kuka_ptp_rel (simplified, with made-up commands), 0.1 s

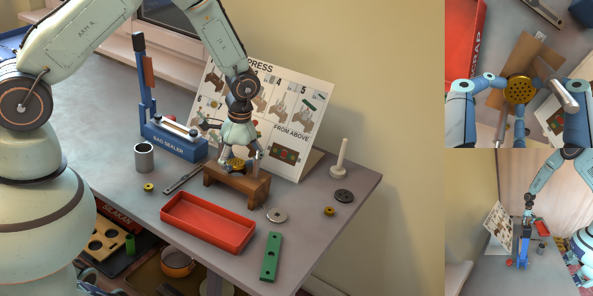R joints 33 37 107 8 30 -40, 381 -265 831, -1 0 -100, 100 0 -1, 46, tips 0 -29 134, 27 16 134, -27 17 133. Torso joints 273. Base. Camera -452 -803 1586, 67 47 -58, 60 -80 5

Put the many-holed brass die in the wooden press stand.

PTP_REL {A1 0.10, A2 0.60, A3 -0.25, A4 0.09, A5 -0.36, A6 -0.46}
GRIP(30.8)
